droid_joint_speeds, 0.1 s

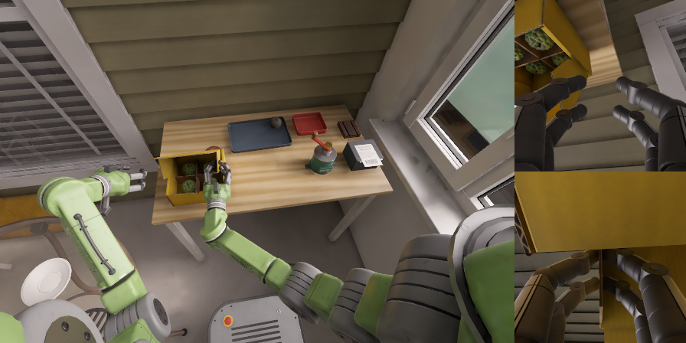R joints -45 5 12 61 -84 -60 35, 602 58 142, 100 -8 0, 8 99 6, 0, tips 18 -6 146, 18 7 147, -18 7 147, -18 -7 145. L joints 27 -13 36 100 57 -103 -100, 555 321 213, 69 -12 -72, 32 94 15, 30, tips 18 24 147, 18 -23 147, -18 -23 147, -18 23 147. Torso joints 735. Base. Camera 102 -9 811, 56 -9 -82, -15 -99 0

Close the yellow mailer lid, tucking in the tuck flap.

[0.00, -0.01, 0.00, 0.01, 0.00, 0.00, 0.00, 1.00, 0.000, 0.000, 0.000, 0.000, 0.000, 0.000, 0.000, 0.000, 0.000, 0.000, 0.000, 0.000, -0.13, 0.41, 0.31, -0.37, 0.33, -0.79, 0.05, 0.57, 0.000, 0.022, 0.000, 0.000, -0.022, 0.004, 0.000, -0.021, 0.000, 0.000, 0.022, 0.000, 0.000, 0.000, 0.000, 0.00]
